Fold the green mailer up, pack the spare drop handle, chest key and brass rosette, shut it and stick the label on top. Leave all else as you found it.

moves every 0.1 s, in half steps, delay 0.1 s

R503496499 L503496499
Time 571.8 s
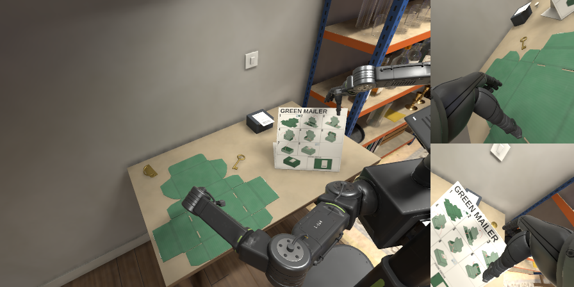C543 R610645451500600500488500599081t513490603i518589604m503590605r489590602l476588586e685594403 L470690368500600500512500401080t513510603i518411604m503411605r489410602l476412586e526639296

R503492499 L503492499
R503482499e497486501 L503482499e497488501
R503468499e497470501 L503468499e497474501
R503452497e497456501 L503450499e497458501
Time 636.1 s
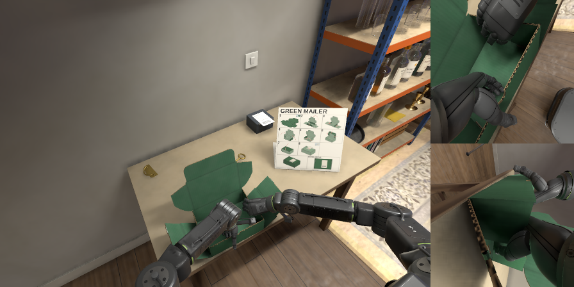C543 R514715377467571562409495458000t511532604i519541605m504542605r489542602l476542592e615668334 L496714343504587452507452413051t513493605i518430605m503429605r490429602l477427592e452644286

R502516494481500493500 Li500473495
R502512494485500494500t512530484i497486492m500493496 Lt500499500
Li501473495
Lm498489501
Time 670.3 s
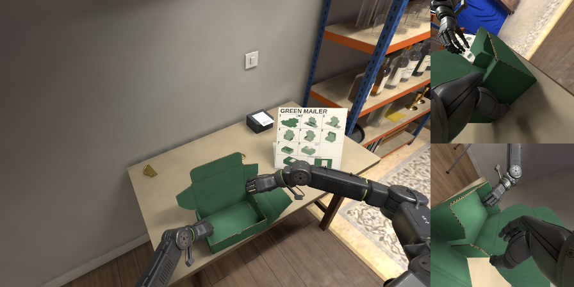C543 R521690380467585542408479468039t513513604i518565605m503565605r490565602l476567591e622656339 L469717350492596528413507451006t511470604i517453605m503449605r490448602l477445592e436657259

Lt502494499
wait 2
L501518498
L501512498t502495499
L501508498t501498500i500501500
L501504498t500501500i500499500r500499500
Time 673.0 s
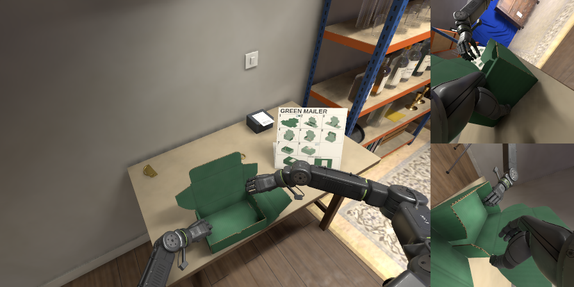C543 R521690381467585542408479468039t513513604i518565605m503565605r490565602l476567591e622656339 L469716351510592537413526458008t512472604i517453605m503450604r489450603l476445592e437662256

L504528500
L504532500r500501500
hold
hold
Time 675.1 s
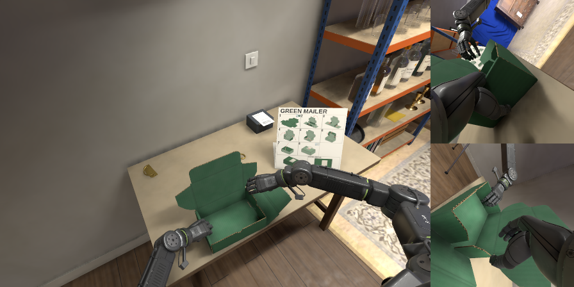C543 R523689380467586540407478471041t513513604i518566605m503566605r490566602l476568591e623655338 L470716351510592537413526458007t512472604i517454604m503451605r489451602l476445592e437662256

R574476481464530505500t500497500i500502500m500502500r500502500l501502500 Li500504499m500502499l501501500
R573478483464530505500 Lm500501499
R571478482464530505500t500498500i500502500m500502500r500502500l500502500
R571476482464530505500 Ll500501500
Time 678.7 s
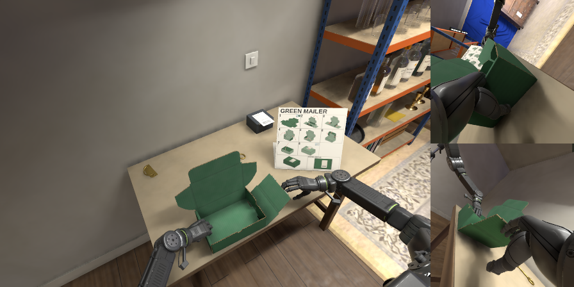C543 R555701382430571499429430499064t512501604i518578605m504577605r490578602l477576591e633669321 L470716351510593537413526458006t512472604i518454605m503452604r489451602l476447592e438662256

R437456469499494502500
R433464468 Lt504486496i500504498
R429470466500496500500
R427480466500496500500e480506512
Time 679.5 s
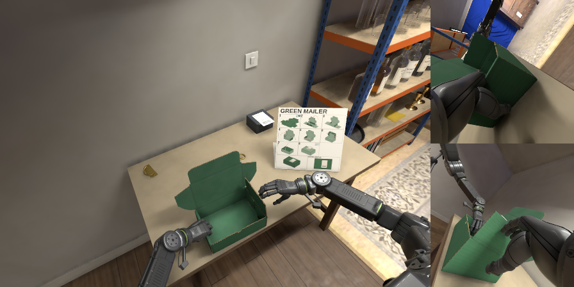C543 R531693371430571494429430495068t512499604i518580606m504579605r490580602l477578590e629670324 L470716351510593537413526458006t512472604i518454604m503452604r489451602l477447592e438662256

R443536476501486496500
R457538483503488486500t500504500i501500500m500499500r500498500l500501500
R471528491506492472500t500502500i501500500
R482514495509496461500t500503501i501496501r500497500l499500500 Lr500501500
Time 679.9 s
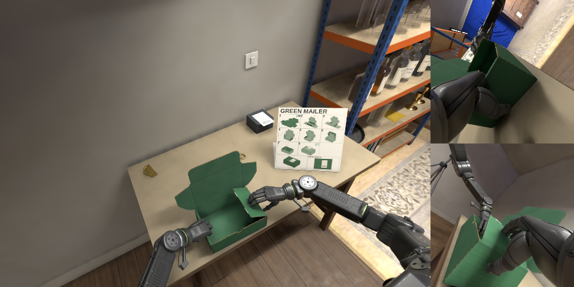C543 R522699367433574490427433489066t512500604i517579605m504579605r490580602l477578590e620674326 L470716351510593537413526458006t512472604i518454604m503452604r489451602l477447592e438662256

R488506498511498455500t500507501i500494501m500497501l500499500e499448547
R492506499512498453500t501514500i500491500m500495500r500496500l500497501
R492508499515498454500t501523498i500487500m500493500 Lt503486495r500502499
R492510499517498457500t501518499i500490500m500495500r500494500l500495501
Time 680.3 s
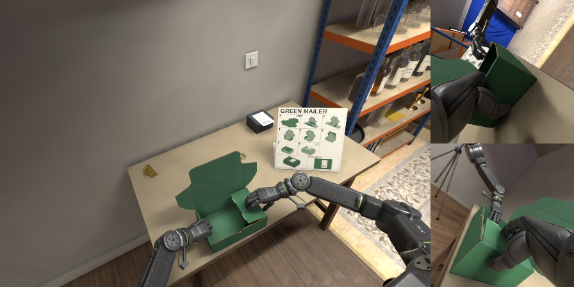C543 R520702367458591495411458483053t513508605i518572605m504575605r490575602l477576591e619664335 L470716351510593536413526458006t512472604i518454604m503452604r489451602l477447592e438662256

R492512499518498458500t501512499i500492500m500495500r500494500l500495501
R491512501520498460500t500506499i500496499m500498500r500493500l500493500
R490512503521496461500t500503500i500498500
R492512505522496466500m500501500 Li499503499r500501500
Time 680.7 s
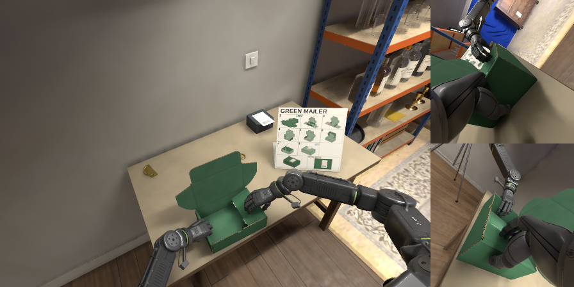C543 R520704367479598504404480479045t514511605i518568605m504570605r490569602l477570592e617660339 L470716351510593536413526458006t512472604i518454604m503452604r489451602l477447592e438662256

R493512508522496466500t499507499i500496500m500497500r500495500l500496500
R496514511520496469500
R497512514520496471500t499507499i500495500m500496500r500495500l500496500
R498512512516494474500i499494500m500496500r500496500l500497500
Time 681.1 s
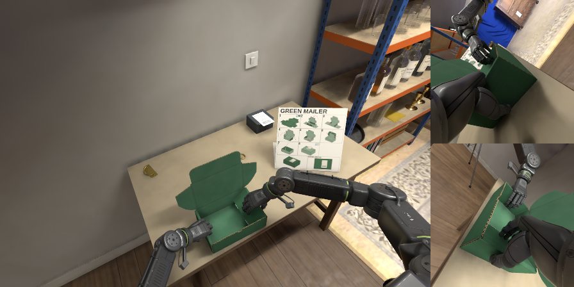C543 R520707370500598517403505475039t513515604i518566605m504568605r490564602l477565592e610657343 L470716351510593536413525458006t512472604i517454604m503452604r489451602l477447592e438662256

R498510512515494478500t500505500r500499500l500497500 Lr501502499
R499510513513492483500t500505500i499495500m500497500r500499500l500497500
R501514513510492491500t500506499i500495499m500497500r500499500l500497500
R502518516505488504500i500495499m500497500l500497500 Lr500501500
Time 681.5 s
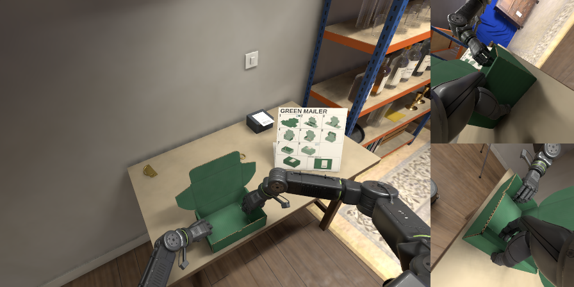C543 R520709372510596525405517472032t513519604i518562605m504564605r490562602l477562592e606656344 L470716351510593536413525458006t512472604i517454604m503452604r490451602l477447592e438662256

R504524519499486519500t500505499i500495499m500497500l500497500
R504522517496488526500r500499500l500497500
Ri500496500m500498500
R502506505t500503500i500496500m500498500r500499500l500498500
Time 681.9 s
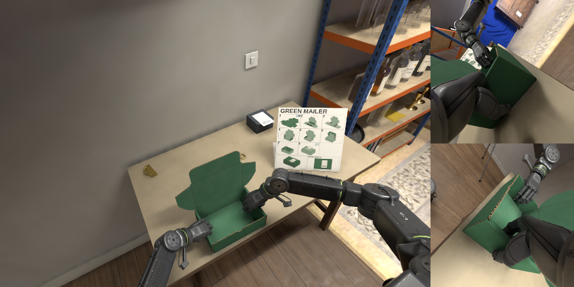C543 R520712374499597525407507465025t513523603i518559605m504561605r490561602l477558592e607658343 L470716351510593536413525458006t512472604i517454604m503452604r489451602l477447592e438662256

Rt500504500i500495500r500499500
Rt500505499i499494499m500498499r500499500
Rt500506499r500498500
Rt500507498i499493498m500498499
Rt501508498
Rt501509498i500492499m500497500r500498499
Rt501510497i500491499
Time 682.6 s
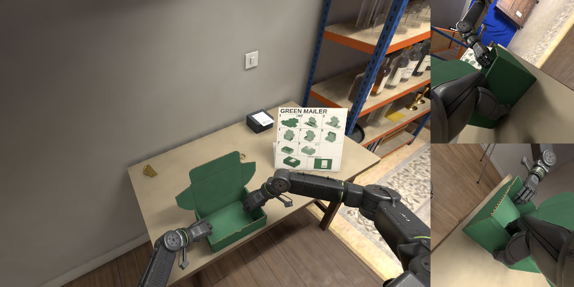C543 R520713374496597525407505465022t513524604i518558605m504560605r490558602l477557592e608659342 L470716351510593536413525458006t512472604i517454604m503452604r489451602l476447592e438662256

Rt501513496i500489498m500495499l500498500
Rt501514496i499488497
Rt501515495m500495499
Rt502516495i499488497
Rt502518494i500488497
hold
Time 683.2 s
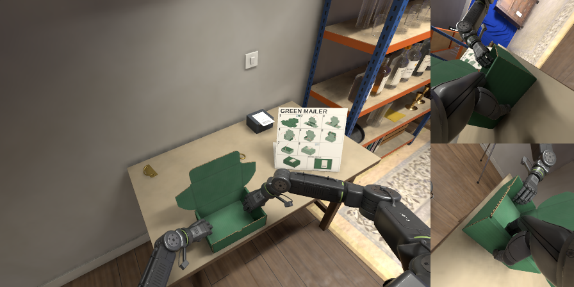C543 R520713374496597525407505465021t513525603i518557605m504558605r490558602l477555592e608659342 L470716351510593536413525458006t512472604i517454604m503452604r489451602l477447592e438662256

Rt502519493i499487497m500495499
Rt502520492i499486496m500495498r500498500
R502504501498496506500t502521491m500494498
R506504502495492518500t502522491i499485495 Ll500502499
R509506504493490529500t503523490i499484495r500498500
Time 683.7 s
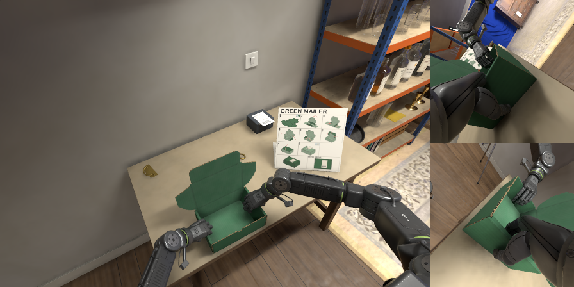C543 R520713375494597524407503463020t513525603i518557605m504558605r490557602l477555592e608659342 L470716351510593536413525458006t512472604i517454604m503452604r489451602l477447592e438662256

R511506504491488535500
R509506504492490531500t503524490i500482494m500493498r500496499 Lr500502499l501500500
Rm500492497l501498500
hold
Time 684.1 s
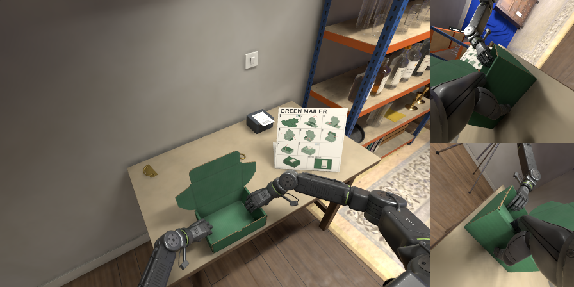C543 R521713375475595518411484457017t513529602i518557605m503558605r489558602l476556592e612662339 L470716351510593536413526458006t512472604i517454604m503452604r489451602l477447591e438662256

Lr500501500
Rt502519492i499483494r500496499l500496499
Ll499500500
Lr500502499
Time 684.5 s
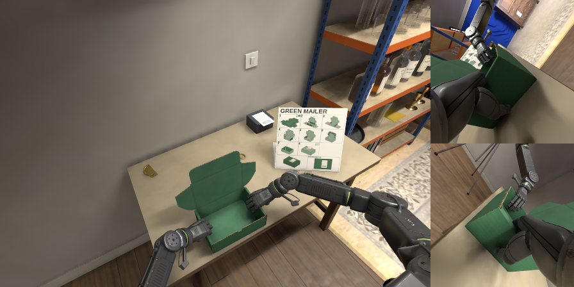C543 R521713375473595518411483457012t513530602i518554605m503555604r489556602l477555592e613663339 L470716351510593536413526458006t512472604i517454604m503452604r489451602l477447591e438662256

hold
hold
Ll501501500
Rm500497499r501497499l501498500
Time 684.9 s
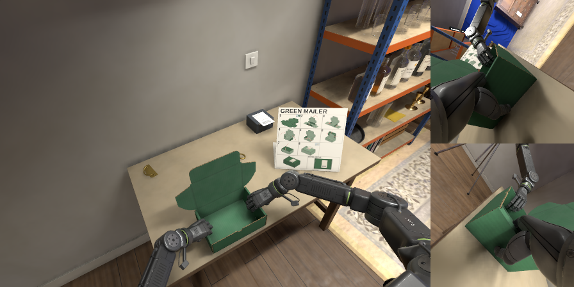C543 R521713375473595518411483457011t513530602i518553604m503555604r489555602l476554591e613663339 L470716351510593536413526458006t512472604i517454604m503452604r489451602l476446592e438662256

hold
hold
R498500499
R498498499
R500494500 Ll500501500
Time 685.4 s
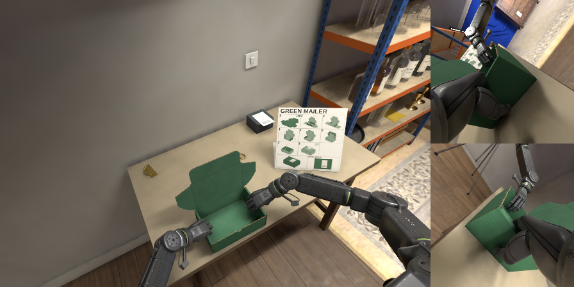C543 R521713375473595518411483457011t513531601i518553604m503555604r490555601l477555592e613663339 L470716351510593536413526458006t512472604i517454604m503452604r489451602l477446592e438662256

R500492500
Rt501521492i499483494m501493499l501496499
Rt501520492
Rt501520492i499483494
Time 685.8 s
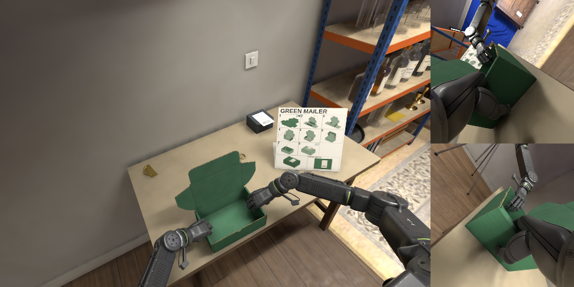C543 R521712375473595518411483457005t513533601i518549604m504551604r490553601l477554592e613663339 L470716351510593536413526458006t512472604i517454604m503452604r489451602l476447592e438662256

Rt502521491i498486494m500495498l500496499
Ri498486494
Rl501496499
Rm500495498
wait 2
R497504501496496509500t502519491i499487494
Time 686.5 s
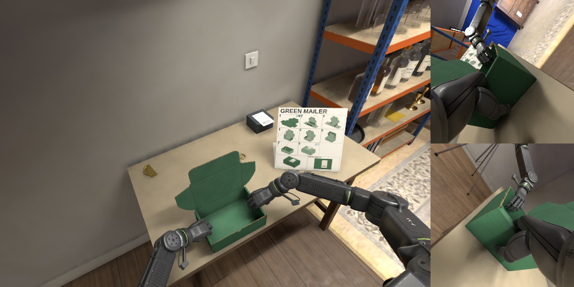C543 R521712375473595518411483457004t513533602i518548604m504550604r490553601l477553591e613662339 L470716351510593536413526458006t512472604i517454604m503452604r489451602l476447592e438662256

R499510504494492515500t501518492i499488495m500496498
R497514503495492513500t501517493
R497518503497494507500t501516494i499489496
R495524502t501515494
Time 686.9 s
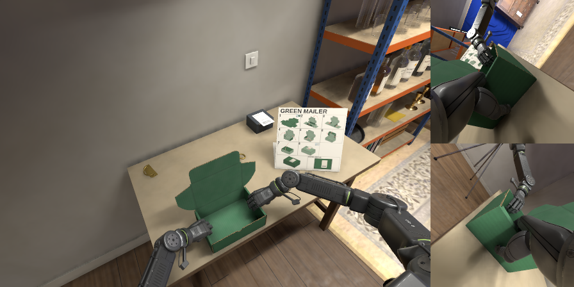C543 R521713376467593515414477454004t513533602i517549604m504550604r490553601l477553591e612664338 L470716351510593536413526458006t512472604i517454604m503452604r489451602l476447592e438662256

R495528502t501514495m500497499r500500501
R495528502t502516493i500489496l500499500 L503512499
hold
Ri500490496r500498500
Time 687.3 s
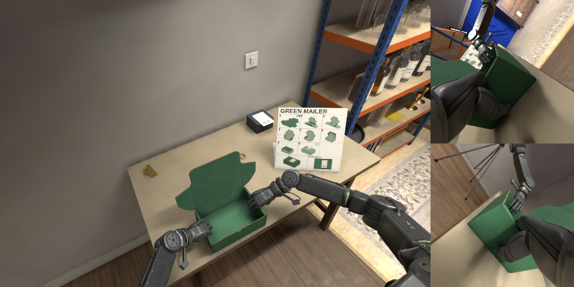C543 R521714376466593514415476453004t513533602i517549604m504551604r490553602l477554591e611665338 L470716351510593536413526458006t511472604i517454604m503452604r489451602l476447592e438662257

Rt502515494
hold
Rt502512496i500491497m500497499
Rt502509498i500493498m500498500l500499500
Rt501506499i500495499m500499500
R494524500t501504500i500496499
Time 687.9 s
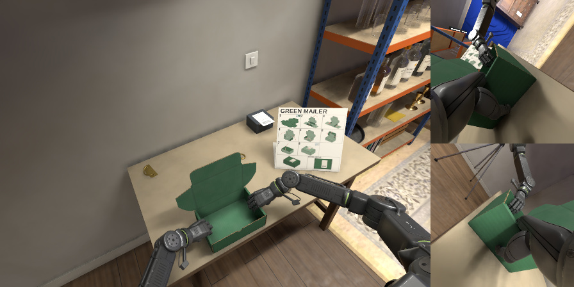C543 R521714376466593514415476453004t513533602i518549604m504551604r490552602l477554592e611665338 L470716351510593536413526458006t511472604i517454604m503452604r489451602l476447592e438662257

R496522499t501504499i500497499m500501500r499500500
R496522499t501504499i500499500
R496526499t501503499e490508498
R496528499
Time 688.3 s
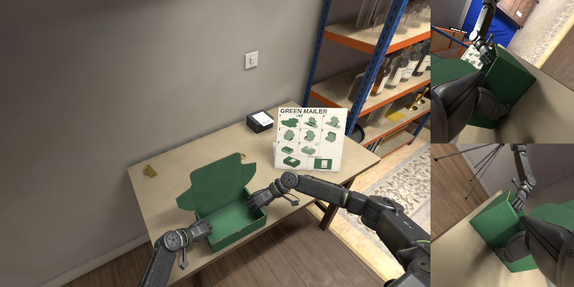C543 R521716376466593514415476453007t512530603i518549604m504551604r489552602l476554592e610666337 L470716351510593536413526458006t511472604i517454604m503452604r489451602l476447592e438662257

R496530499t501503499
hold
hold
R499500504t501503500 L499500504500500500500
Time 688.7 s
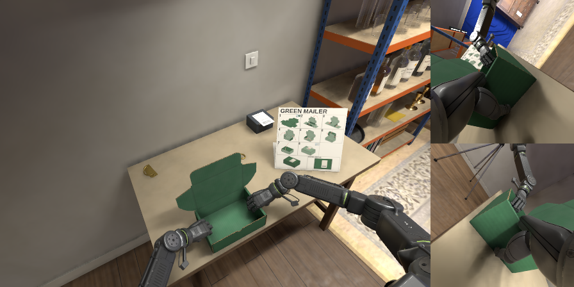C543 R521716376466593514415476454008t512529603i518548605m504552604r489552602l476554592e610665338 L470716351510593536413526458006t511472604i517454604m503452604r489451602l476447592e438662257

hold
hold
hold
hold
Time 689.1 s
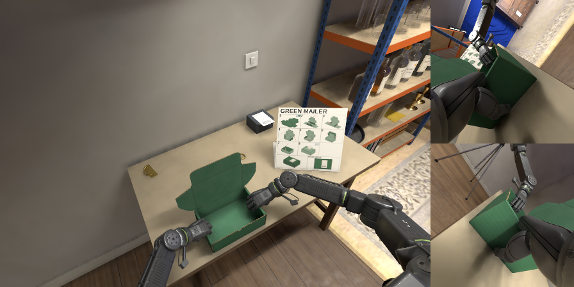C543 R520716377467593513415476453009t512529604i518549605m504552604r489552602l476554592e610665338 L469716351509593535413525458006t512472604i517454604m503452604r489451602l476447592e438662257

hold
R498500499t501504499i500498499m500499500 L500500500t502487496
R491500513 L492500514
R482500530 L485500528
R477500543t500504499i500499500 L478500541501498498500
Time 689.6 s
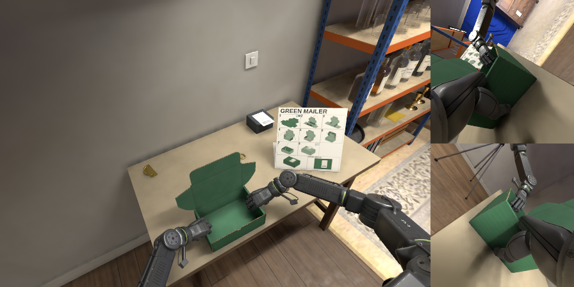C543 R520716378466593514415476453008t512529604i518548604m504551604r489552602l477554592e609665338 L469716353509593536413525458006t512472604i517454604m503452604r489451602l476447592e438662257

R475500548 L478500545
R475500548 L476500546l499501500
R476500545500498500500t500503499 L476500545t502490497i500503499r500501500
R484500530t500501500i500499500 L484500530t501497499i500501500l500501500
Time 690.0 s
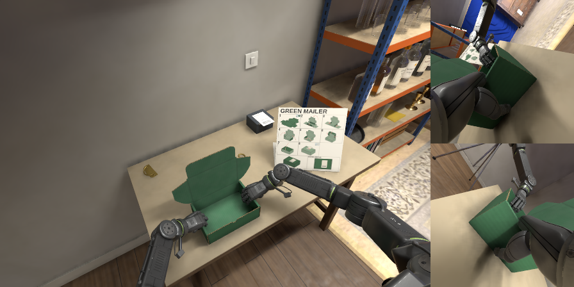C543 R515716386466593513415476453008t512529604i518549605m504551604r489552602l477554592e600665341 L464716361509593536413525457006t512472604i517454604m503452604r489451602l476447592e442662265

Rt500499500i500501500m500501500l500501500 Lt500501500i500499500m500499500r500499500l501499500
Rt500499500i500502500m500502500r500502500l500502500 Lt500501500i500499500m500498500l500498500
Rt500498500i500503500m500503500r500503500l500503500 Lt500502500i500498500m500497500r500497500l500497500
Rt500497500i500503500m500503500r500504500l500503500 Lt500502500i500497500m500497500r500497500l500497500
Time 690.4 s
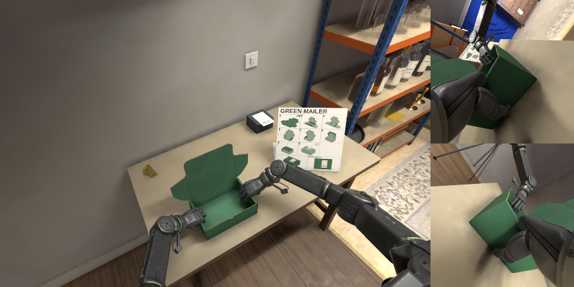C543 R514716389466593513415476452011t512528604i518550605m504552604r489553602l477555592e594663342 L463716363509593536413525457009t512474604i517452605m503451604r489450602l476446592e445661269

Rt500494500i500507500m500506500r500506500l500504500 Lt500506500i500492500m500494500r500493500l500496500
Rt501494500i500508500l500505500 Lt501506500i500490500m500493501r500492500l500494500
Ri500508500m500504501l500503500 Lm500494501l500495500
Ri500506500 Li500496501m500496501l500498500
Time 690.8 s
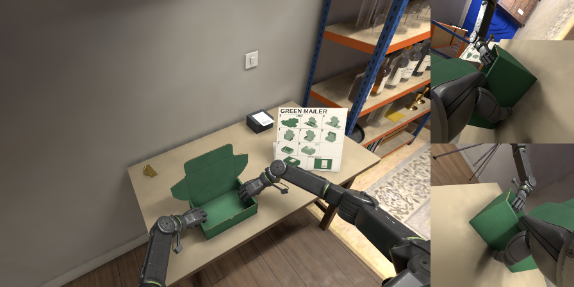C543 R514716389466593513415476452023t512522604i518558605m503558604r489559602l477560592e594664342 L463716364510593536413526457022t512479604i517444605m503444605r489443602l476440592e445661269

R499498497501502498500t500497501i499506500m500503501r500502500l500502500 L500498500499498502500i500498500m500497500r501498500l500499500
R498486499501508487500t500497501 L502486501488494508500t500502500i500498500m500497500r501498500l500498500
R497468501499514476500t500497500i500501500m500503500r500502500l500503500 L503468503479488516500i500498500m500497500r500498500
R499440502496520473500t500498500i500498500 L504440501475482516500t500502500i500498500r500498500e475442514
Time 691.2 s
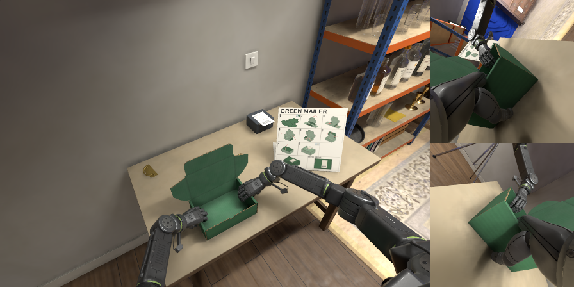C543 R514715390471595514413480455031t512519605i517564605m503560605r489561602l477562592e594663342 L463715364506594532414522454028t513481604i517441605m503440605r490440602l476438592e445661269

R503416499493524478500l500501500 L501416496477478510500e469434509
R510398497491528486500e530448522 L498398489481474499500e465436495
R519394496488530493500t500499500r500501500e538452517 L494394483486470492500t500501500i500499500m500499500r500499500l500499500e464446482
R532414500485536501500e553464507 L483414472492466488500e461460463
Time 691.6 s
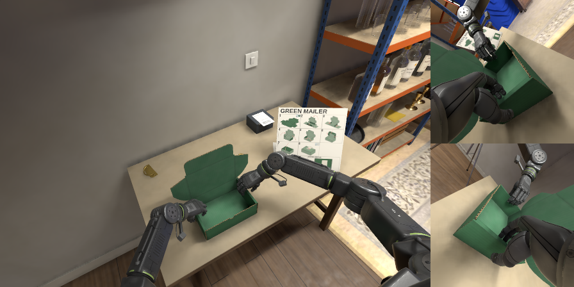C543 R515701390485598513405490469032t512517605i517562605m503562605r489561602l477564592e598655346 L463701363498598520420511441031t513482604i517439605m503439605r490438602l477437592e439650270

R548440499485540505500r500501500l500501500 L473440460494462487500t500501500i500499500l500499500
R558460501487542506500 L466460450497458486500
R564466501489542506500t500499500i500501500m500501500r500501500 L464466448499456487500t500501500i500499500m500499500r500499500l500499500
R564468501489542506500 L464468448499456487500
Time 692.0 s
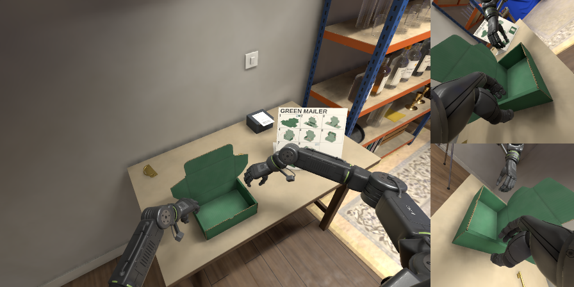C543 R523691390486599509401486494033t512517604i517562605m503562605r489562602l477564592e610650346 L458691356501599516438514423032t512483604i517438605m503438605r489437602l477436592e431643261

R565468499489544506500m500501500l500501500 L463468447499456487500t500501500i500499500l500499500
R562468500489544506500 L464468448499458487500
R560470500489540506500 L466470450499460487500
R541478499492528505500 L477478465499472491500
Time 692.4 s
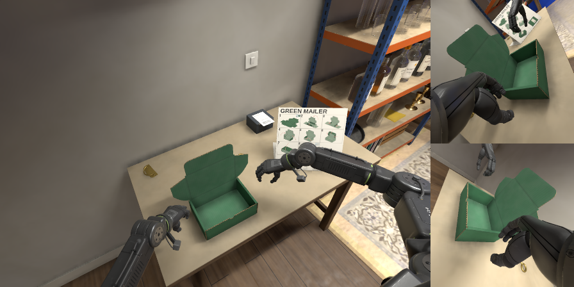C543 R534686390484598506404483521034t512516604i517563605m503563605r489563602l477565592e623646342 L451686347504599517461517409034t512484604i517437605m503437605r489437602l477435592e425639248

hold
R505496498 L498494495501496498500
hold
hold
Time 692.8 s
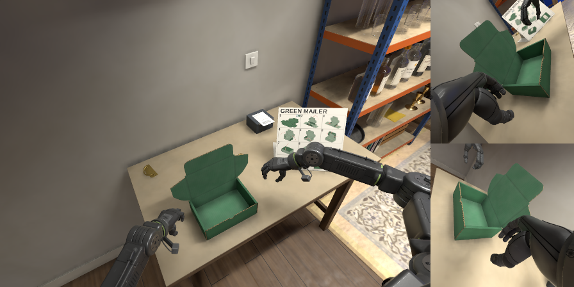C543 R538684390482598505406482530034t512516604i517563605m503563605r489563602l477565592e629644340 L449684345506598517470518406034t512484604i517437605m503437605r489437602l477435592e423638243

hold
hold
R503496497
hold
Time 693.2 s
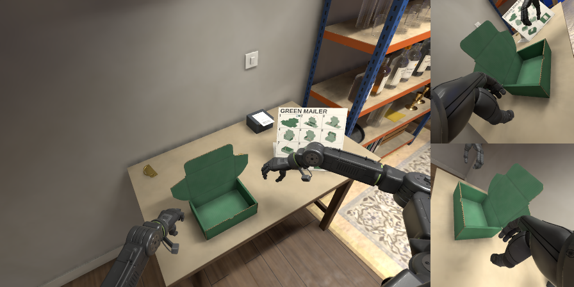C543 R538684390482598505406482530034t512516604i517563605m503563605r489563602l477565592e629644340 L449684344506598517470518406034t512484604i517437605m503437605r489437602l477435592e423638243

hold
R503498499
hold
hold
hold
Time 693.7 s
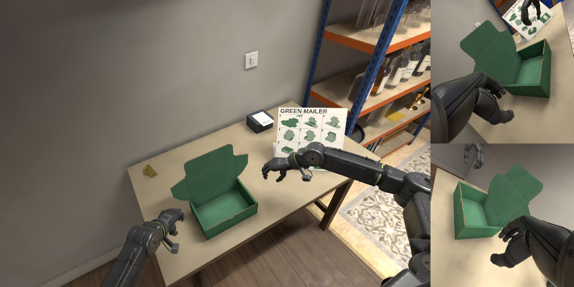C543 R538684390482598505406482530034t512516604i517563605m503563605r489563602l477565592e629644340 L449684344506598517470518406034t512484604i517437605m503437605r489437602l477435592e423638243

R497456475502516501500 L463508479496490500500
R492416454505532504500 L427516461494480500500e492490465
R490386438506542507500 L398522448494474500500
R487378433505546508500 L391524443494472500500
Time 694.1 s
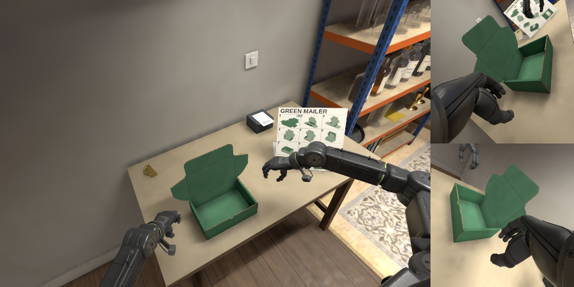C543 R538679388483598507409481537034t512516604i517563605m503563605r489563602l477565592e632642339 L444685342505599516475516405034t512484604i517437605m503437605r489437602l477435592e423637240

R486380435505546508500 L390526445493472502500
R489388440503544508500 L392526448491472501500
R494420459502530505500 L392526448491474501500
R498458478501516503500 L392524446491474501500
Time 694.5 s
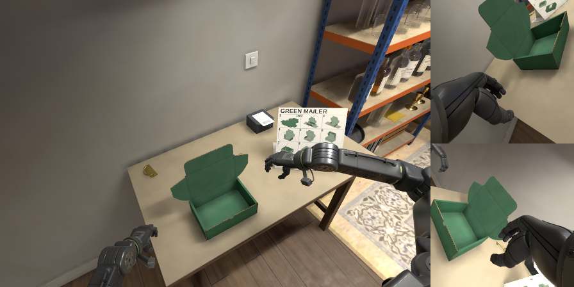C543 R536658377481597516424475560034t512516604i517563605m503563605r489563602l477565592e634636339 L424690333503599512491513401034t512484604i517437605m503437605r489437602l477435592e422636231

R500484494 L393524444493472502500
L394524446493472502500
L392524446493472502500
L394526446491472501500
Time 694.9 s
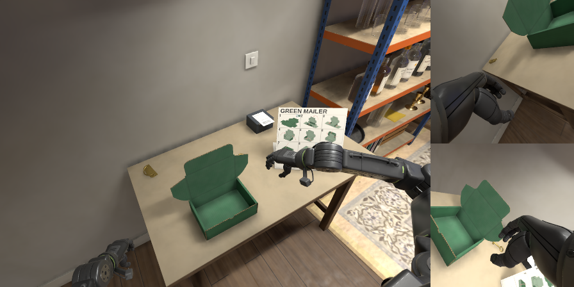C543 R535653374481597518428474565034t512516604i517563605m503563605r489563602l477565592e633635340 L405695323501600508508508401034t512484604i517437605m503437605r489437602l477435592e422636226

L392524446491472501500e500502504
L392524446491472501500
L392524448493472502500
L399522450493474502500
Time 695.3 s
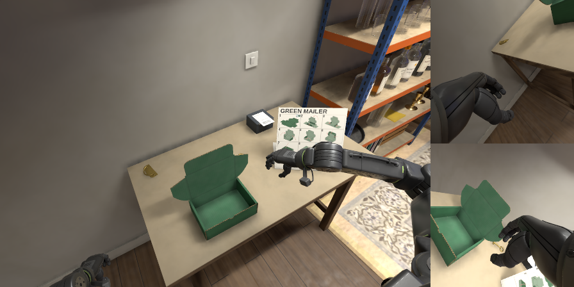C543 R535653374481597518428474565034t512516604i517563605m503563605r489563602l477565592e633636340 L386700314501600503524503403034t512484604i517437605m503437605r489437602l477435592e422637225

L432514465495482502500
L467506481
hold
hold
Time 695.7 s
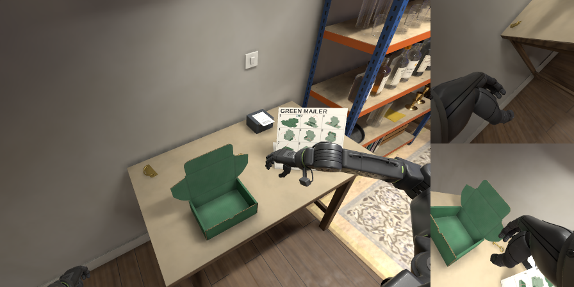C543 R535653374481597518428474565034t512516604i517563605m503563605r489563602l477565592e633636340 L372704307501600500536499407034t512484604i517437605m503437605r489437602l477435592e422639228

hold
hold
hold
L504496501
hold
